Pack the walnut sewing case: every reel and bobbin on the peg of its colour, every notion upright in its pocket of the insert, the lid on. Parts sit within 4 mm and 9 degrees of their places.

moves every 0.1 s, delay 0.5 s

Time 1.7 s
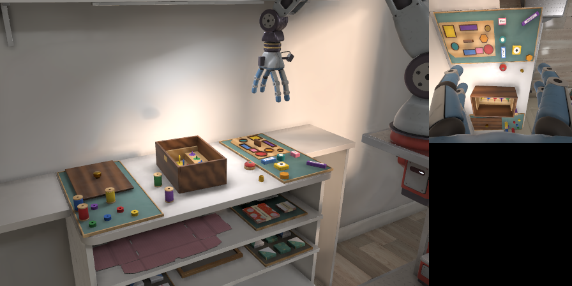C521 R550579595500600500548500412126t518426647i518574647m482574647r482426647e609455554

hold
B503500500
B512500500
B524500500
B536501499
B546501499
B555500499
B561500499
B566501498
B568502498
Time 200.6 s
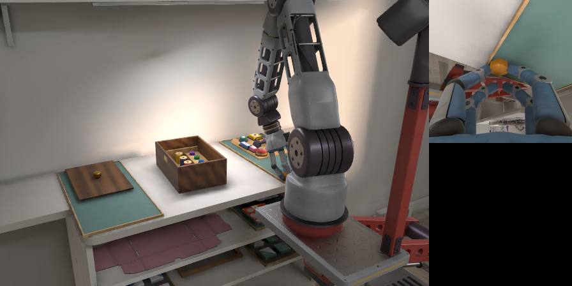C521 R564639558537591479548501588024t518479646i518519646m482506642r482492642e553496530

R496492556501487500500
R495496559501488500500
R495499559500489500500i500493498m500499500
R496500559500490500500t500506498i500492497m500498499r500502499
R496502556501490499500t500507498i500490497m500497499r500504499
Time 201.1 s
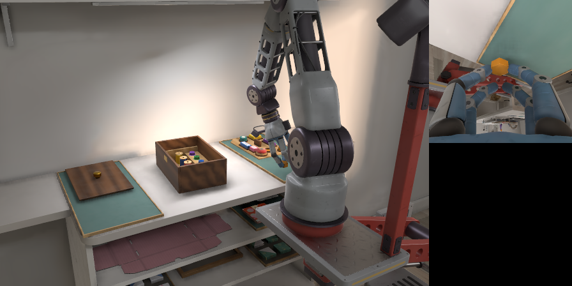C521 R563629569538591484538501593026t518479647i518520647m482512645r482486645e553494528

R496503552501489499500t500508498i500489496m500496498r500505499
R496504544501489499500t500509497i500488496m500495498r500505499
R497505534501490499500t500507498i500489497m500498499r500502500
R498506523501493499500i500490497
R498506513500496500500t500505499i500492498m500503502r500497501
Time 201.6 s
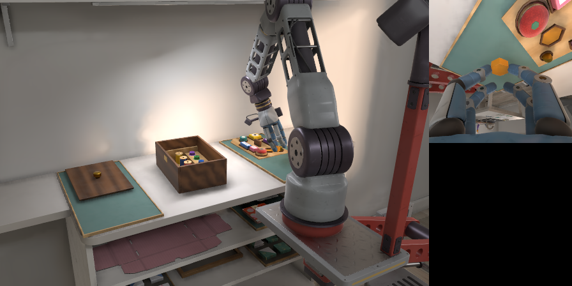C521 R561628600540591491519501598025t518479647i518520647m482512645r482485644e551504542

R499504506500498500500t500503499i500495498m500505502r500495501
R500502503501498500500
Rt500504499
hold
hold
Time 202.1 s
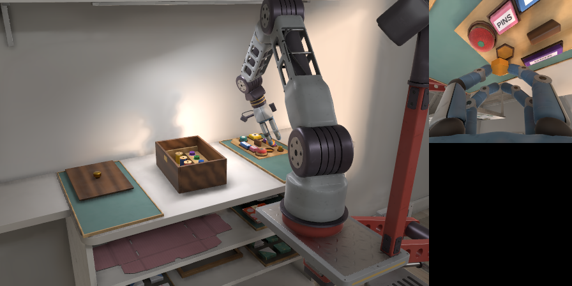C521 R559630618542591498503500600025t518479647i518520647m482508643r482490644e549512550

hold
hold
R500504501497502501500
R499509502494503502500
R499513502
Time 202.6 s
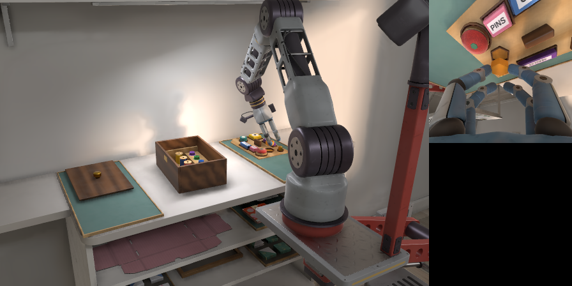C521 R559631620542591500501500600026t518478647i518520646m482513645r482485645e549512550

R500513500498501501500
R500511500
R500508500
R500504500
R500502500
hold
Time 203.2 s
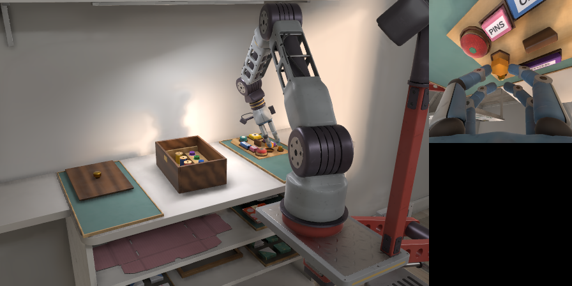C521 R558635620540591494504505600026t518478647i518520646m482513645r482485645e549516554

hold
Rt500503499i500496499
Rt500501500i500499500
Rt500499500i500501500
Rm500501500r500499500
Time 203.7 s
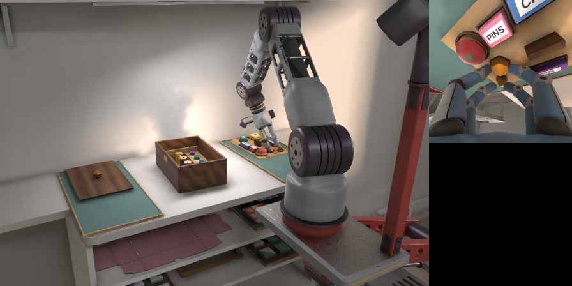C521 R559638620540591493504506600026t518478647i518520646m482513645r482485645e549517555

Rt500499500i500501500m500502500r500498500
Rt500499500i500501500
Rt500497500i500503500m500504500r500496500
Rt500496500i500504500m500504500r500496500
Rt500497500i500503500m500508501r500494501
Rt500499499m500508501r500494501
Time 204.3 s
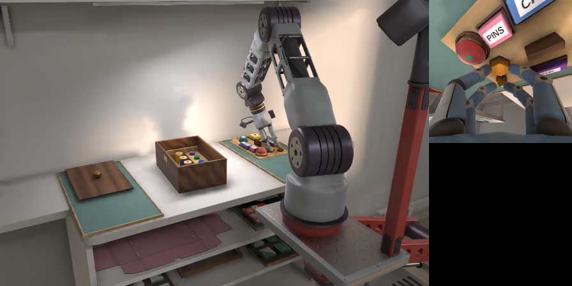C521 R558638620540591493504506600028t518477647i518522646m482513645r482485645e549517555

Rm500507501
Rt500501500r500497501
Rr500498501
hold
Rm500501501
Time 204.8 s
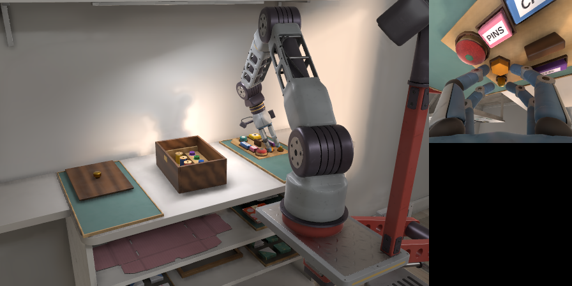C521 R558638620540591493504506600036t518473647i518525647m482521646r482478645e549517555

R500499500
R500492500
R500484500500501500500
R497481504502507502500
R493484508505514505500
R490489512508522508500
R488493514510528510500
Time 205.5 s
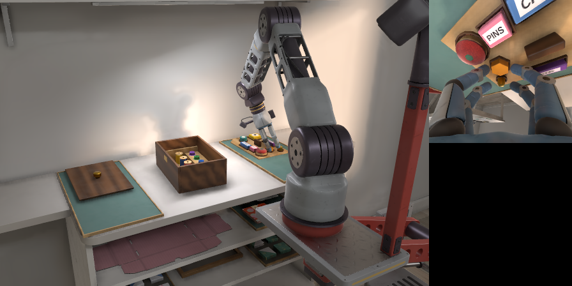C521 R558638620540591493504506600035t518474647i518525647m482525647r482475647e549517555

R486497518510532511500
R484499519510533511500
R485501518509532511500
R487502515508530511500
R491503511506525510500
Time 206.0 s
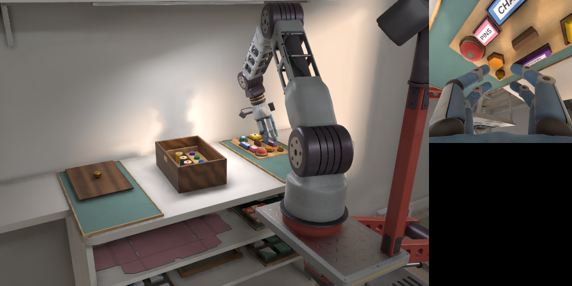C521 R555630623531595493527499596035t518474647i518525647m482525647r482475647e552514553

R494503507505520508500
R497504504503514506500
R498504502502509504500
R499503501501505502500
R499501501501503501500
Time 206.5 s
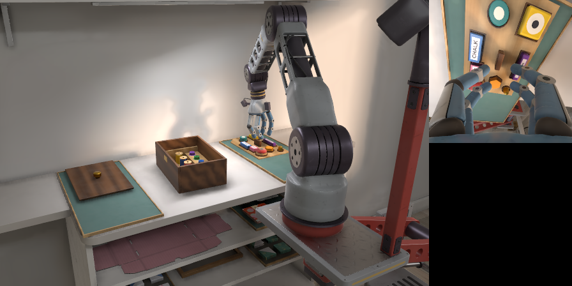C521 R547630632509600496575496566035t518474647i518525647m482525647r482475647e555516556

hold
hold
hold
hold
hold
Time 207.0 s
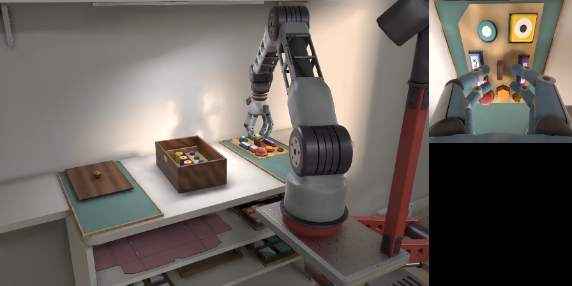C521 R545632634500600500587500549035t518474647i518525647m482525647r482475647e556516556

R499507500t500504500i500497500m500496500r500503500
R499513500t500504499i500496499m500495499r500504499
R499515499t500512496i500484495m500483494r500516495
R500513499t500502500i500498500m500498500r500502500
R500511500t500504499i500495499m500494499r500505499
R500508500t500496502i500505503m500506503r500494503
R500504500m500504501
hold
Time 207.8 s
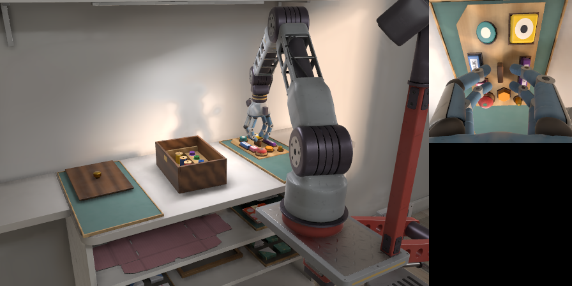C521 R545636634500600500587500549025t518479646i518521645m482520646r482480645e556518557

Ri500502500
hold
Rt500502500i500497500m500499500r500502500
Rt500505500i500495500m500495500r500506500
hold
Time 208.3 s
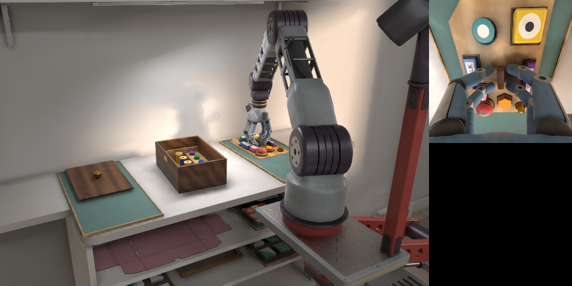C521 R545639634500600500587500549024t518480647i518520647m482520646r482479647e556520559

Rt500505500i500495500r500506500
Rt500505500i500495500m500495500r500506500
Rt500505500i500495500m500495500r500506500
Rt500505500i500495500r500506500
Rt501500500i500499500m500495500r500501499
Rt500511495i500484493m500484493r500517492
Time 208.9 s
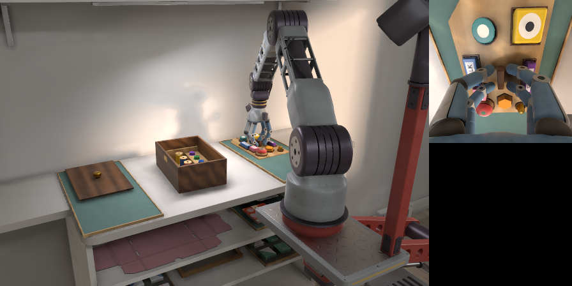C521 R545639634500600500587500549017t518484647i518516647m482517646r482484647e556520559

Rt500522487i500468481m500469482r500532480
Rt500530481i500458471m500460471r500542470
Ri500460472
R500498500t500528483m500461473
R501493499r500540472
R502487497
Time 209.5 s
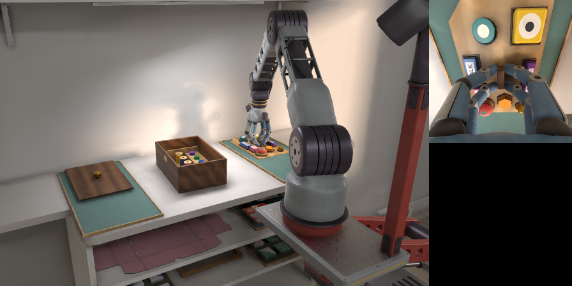C521 R545639634500600500587500549006t518489646i518511646m482511646r482489646e556520559

R502479494500498500500
R501472491500495500500
R498470487500488500500
R496472485500480500500
R493477485499475500500
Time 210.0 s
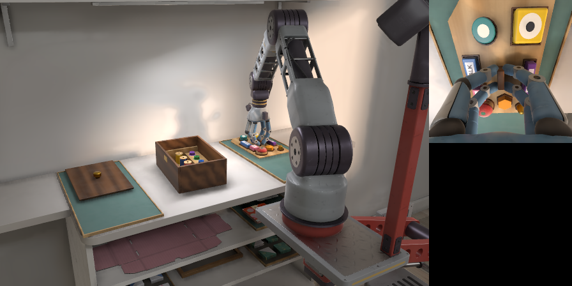C521 R545636633500600500587500549005t518490646i518511646m482511646r482490646e556518557

R491481485499472500500
R488485487500471500500
R488486487500471500500
R486488487500471500500
R484489485499470500500
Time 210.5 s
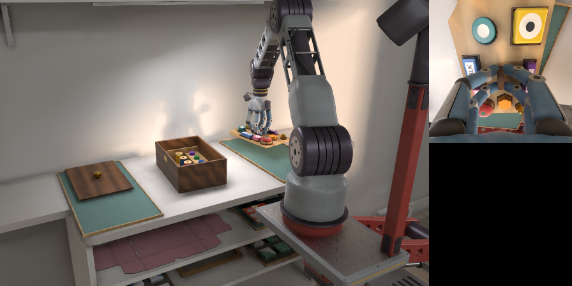C521 R544624627500600500571500570005t518490646i518511646m482511646r482490646e556509548

R482489485499470500500
R481491484499471500500
R480492482500471500500
R478493481500471500500
R476493480500470500500
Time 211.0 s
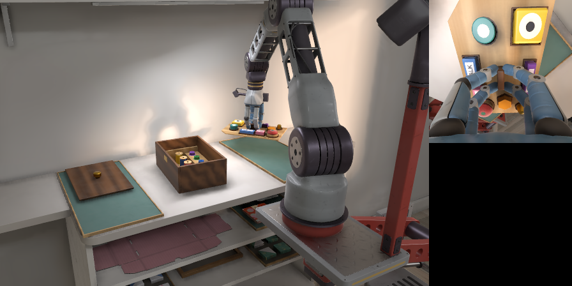C521 R537617620500600500526500597005t518490646i518511646m482511646r482490646e554503541

R474495479500470500500
R473496478500471500500
R472497476499471500500
R469498474499471500500
R466499472499471501500
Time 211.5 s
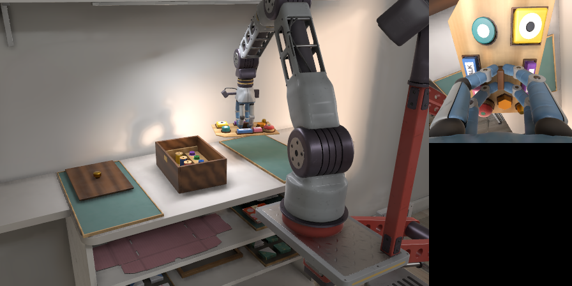C521 R526613610500600500473500596005t518490646i518511646m482511646r482490646e550499534

R463499470500471501500
R462500468500471500500
R463500469500471500500
R466501471499470500500
R469500474499470500500
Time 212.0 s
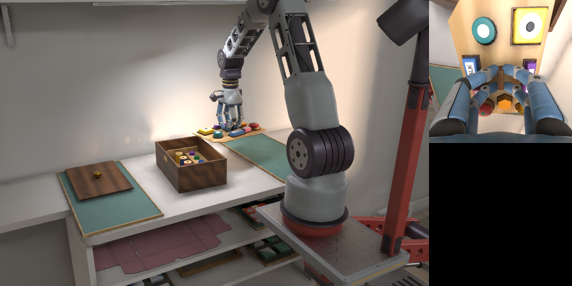C521 R511612597500600500428500569005t518490646i518511646m482511646r482490646e544495526

R471501476500471500500
R475501479500471501500
R478501482500472501500
R481501485500475500500
R483502487500478500500
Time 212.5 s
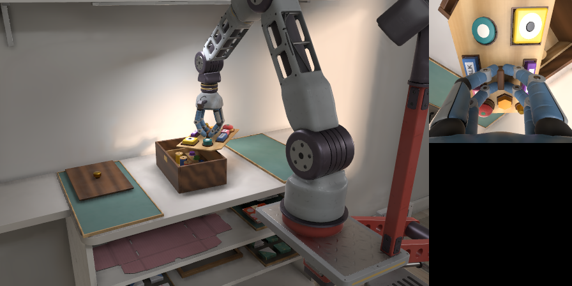C521 R491612580501600500402501517005t518490646i518511646m482511646r482490646e537494519

R487503490499482500500
R490503492499485501500
R493503494500490501500
R495503496500494500500i500460472m500461472r500540473
R498502498500497500500
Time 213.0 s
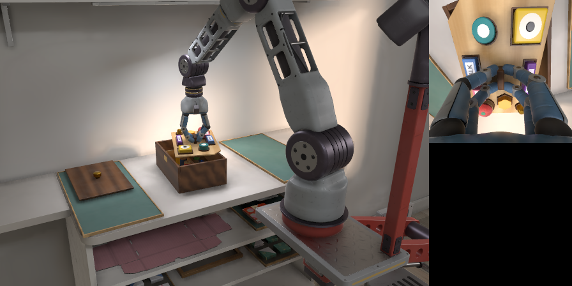C521 R482613572500600500403500475005t518490646i518511646m482511646r482490646e532494515

R499501499500498500500
hold
hold
hold
hold
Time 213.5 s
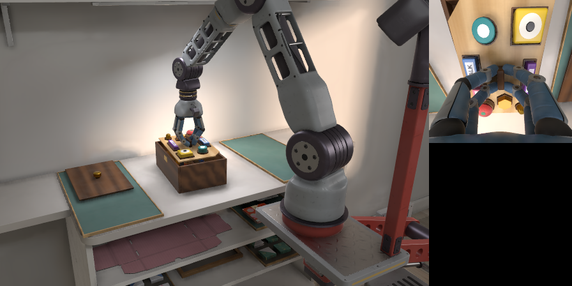C521 R478615569500600500409500459005t518490646i518511646m482511646r482490646e530494515

hold
R500501500
R501503500499499501500
R501504500
R501504500
R500504500
R500503500
R500502500
hold
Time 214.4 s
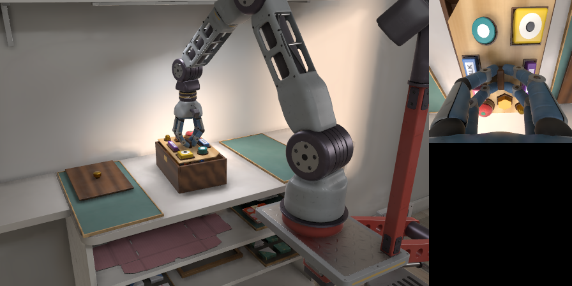C521 R478616569499600499409499458005t518490646i518511646m482511646r482490646e530495516

hold
hold
hold
hold
hold
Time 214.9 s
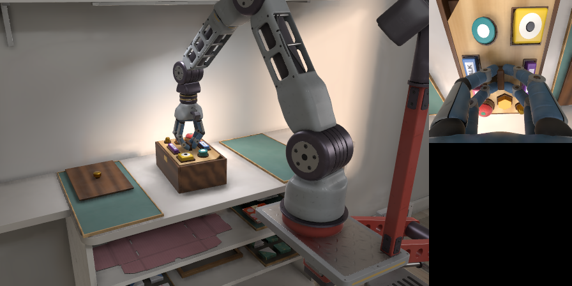C521 R478618569499600499409499458005t518490646i518511646m482511646r482490646e530495516

R501503500
R501507500
R500511500
R500513500
R500513500
R500511500
R500508500
R500506500
R500504500
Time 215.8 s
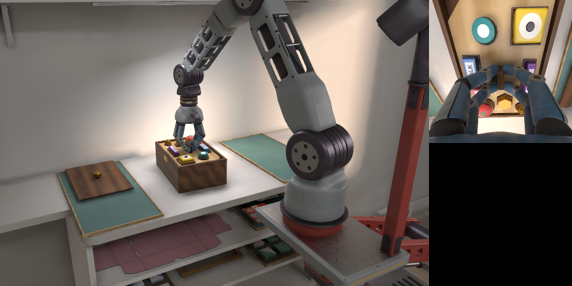C521 R479623569499600499409499458005t518490646i518511646m482511646r482490646e528497518

R500503500
Rt500527484i501460471m501460471r501539473
R500500500
hold
hold
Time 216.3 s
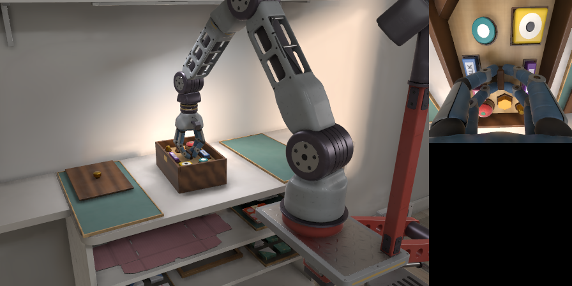C521 R479627569499600499409499458005t518490646i518511646m482511646r482490646e526498520

R500500500t500514493i500477488m500477488r500522489
Rt500501500i500499500m500499500r500501500
Rt500499500i500501500m500501500r500499500
hold
Rt500500499i500500499m500500499r500500499
Rt500499499
Rt500495500i500504500m500504500r500496500
Rt500492500i500507500m500507500r500492500
Ri500507500m500507500r500491500
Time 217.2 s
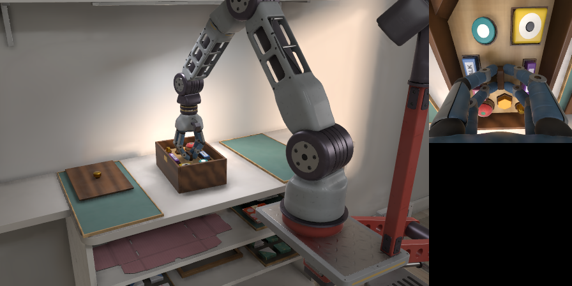C521 R479627569499600499409499458010t518487646i518514646m482514646r482487646e526498520

Rt500497500i500504500m500504500r500495500
Rt500500501
Rt500500501
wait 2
R500492500t500498500i500502501m500502501r500498501
R498484499t500494500i500506501m500506501r500495501
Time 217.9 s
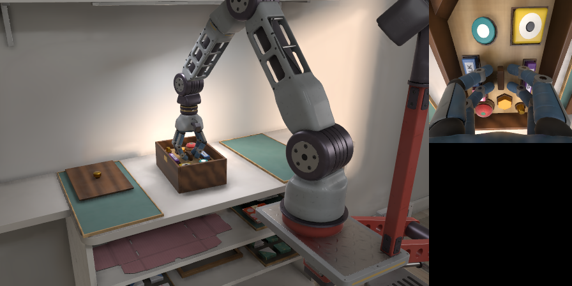C521 R479628569499600499409499458024t518480646i518520646m482520646r482479646e526498520

R489478498r500495500
R478479497i500504500
R463483494500499499500
R452488492
R444493491500498500500
R442495491
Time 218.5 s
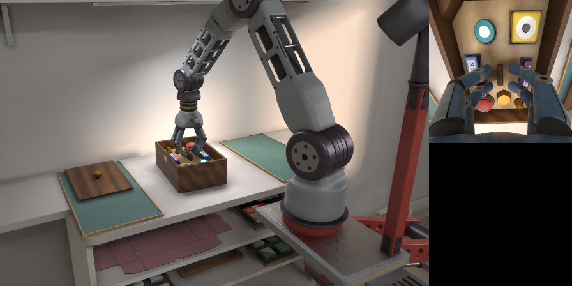C521 R477622568499600499409499458033t518475647i518524647m482524647r482476647e527497518

R440498490500498500500
R441499490
R441501490500499501500
R441503490500499501500
R441506490
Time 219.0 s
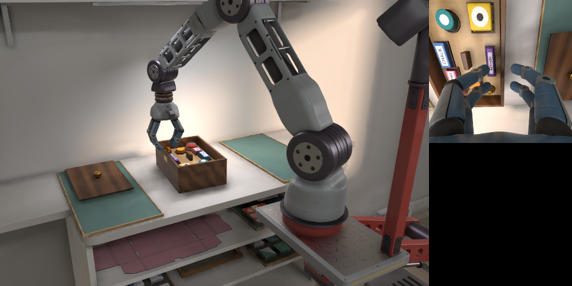C521 R453616564500600499410500456036t518474647i518526647m482526647r482474646e516502516

R442509491500498500500
R446514492
R453520492501498501500
R465524494
R477524496500499501500
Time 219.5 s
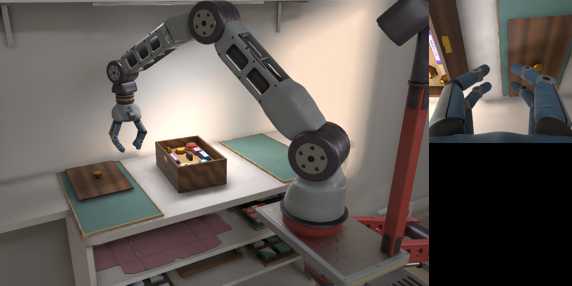C521 R422617559500600499411500454036t518474647i518526647m482526647r482474646e497516516

R487520499
R494514500
R499508500
R500504500
hold
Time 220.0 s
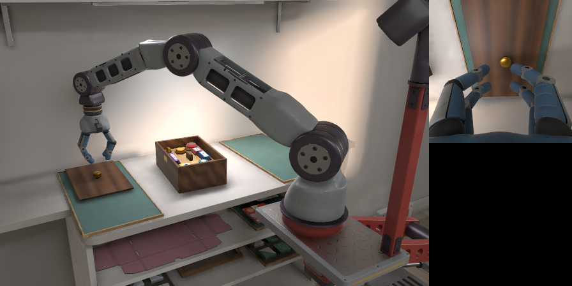C521 R400628555500600500413500451036t518474647i518526647m482526647r482474646e482536517

hold
hold
hold
hold
R500507499
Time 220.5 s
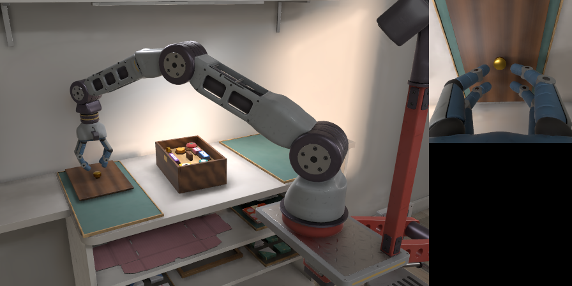C521 R399631555500600500413500451036t518474647i518526647m482526647r482474646e481539517

R501513499
R501516499
R500513500
R500511500
R500508500
R500504500
hold
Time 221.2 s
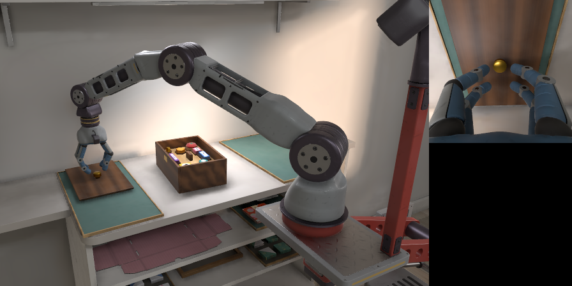C521 R399636554500600500413500451036t518474647i518526647m482526647r482474646e480540517

hold
Rt500504500i500496500m500496500r500503500
Rt500507500i500493500m500492500r500507500
Rt500510500m500494500r500510500
Rt500505500i500495500m500494500r500505500
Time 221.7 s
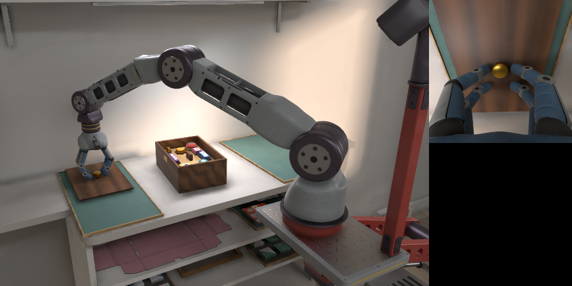C521 R399639554500600500413500451036t518474647i518526647m482526647r482474646e480542517

Rt500500499i500495500m500495500r500505500
Rt500507497i500491497m500491497r500507497
Rt500518492i500476489m500477489r500522490
Rt500527487i500465480m500468481r500532482
R500497500m500474484r500526485
R500491500t500525489i500467483m500481490r500519490
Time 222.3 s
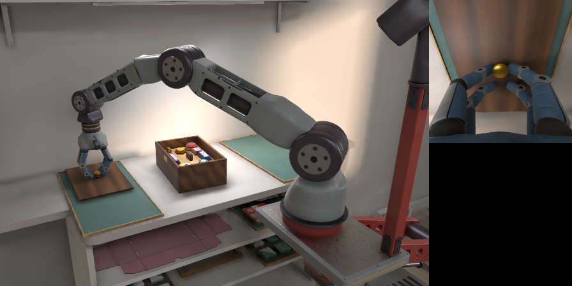C521 R399639554500600500413500451024t518480647i518520647m482518647r482482646e480542517

R500483500t500524490i500468484m500482491r500518491
R501477500t500523490i500469484m500483491r500517491
R504470501t500521491i500470485m500484492r500516492
R508465501t500519492i500472487m500487493r500513493
R516462501500501500500t500518492i500474488m500489494r500511494
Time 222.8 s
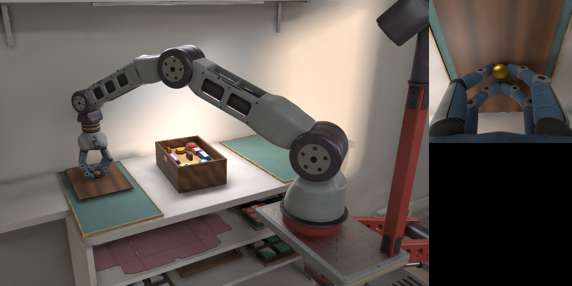C521 R399638554500600500413500451019t518482646i518518646m482505641r482495641e480541517

R527463501500502499500t500517493i500476489m500490495r500510495
R537467503500502499500t500516494i500477490m500491496r500508496
R544474503500502500500i500478491m500492496
R549483503500502500500t500515494
R551488504499502499500i500479492m500493497r500507497
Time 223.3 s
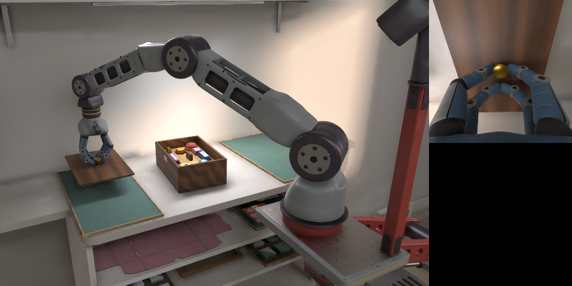C521 R403623555500600500412500452020t518482646i518518646m482505642r482495642e485532516

R551494504499502499500t500514494i500480492m500494497r500506497
R552497504
R552499503500501500500t500514495i500481492r500505498
R550501503500501499500t500513495m500495498
R546501503500501499500
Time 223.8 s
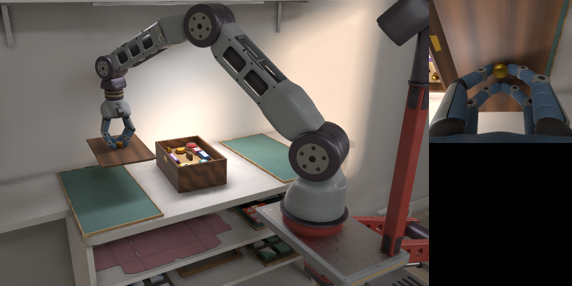C521 R425611557500600500411500455020t518482647i518518647m482506642r482494642e502511514

R541502503
R534502502500501499500
R527503502
R519504501499501500500
R512504501499501500500i500482493r500505498
